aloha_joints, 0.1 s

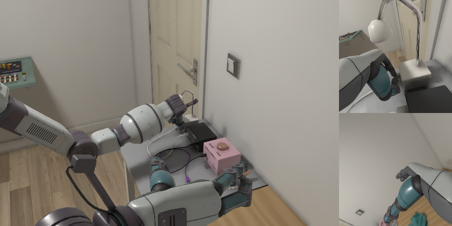R joints 33 68 3 121 -95 44 -101, 628 -307 612, 30 92 -26, 95 -31 2, 119, tips 21 -14 152, 30 130 154, 6 130 155. L joints 44 15 24 64 -40 -81 91, 716 702 34, 26 14 -96, 41 -91 -3, 0, tips 24 -42 134, 27 -70 136, 9 -56 78. Torso joints 551. Base. Camera 541 -753 994, 8 85 -51, 99 -10 -1
[0.776, 0.255, 0.425, 1.110, -0.692, -1.419, 1.582, 0.00, 0.024, -0.042, 0.134, 0.027, -0.070, 0.136, 0.009, -0.056, 0.078, 0.574, 1.186, 0.055, 2.119, -1.655, 0.769, -1.760, 1.00, 0.021, -0.014, 0.152, 0.030, 0.130, 0.154, 0.006, 0.130, 0.155, 0.551, 0.000, 0.000, 0.000]

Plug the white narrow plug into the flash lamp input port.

[0.731, 0.240, 0.437, 1.196, -0.685, -1.448, 1.555, 0.00, 0.027, -0.053, 0.128, 0.029, -0.060, 0.130, 0.009, -0.056, 0.078, 0.570, 1.187, 0.061, 2.120, -1.654, 0.768, -1.760, 1.00, 0.021, -0.014, 0.152, 0.030, 0.130, 0.154, 0.006, 0.130, 0.155, 0.551, 0.000, 0.000, 0.000]
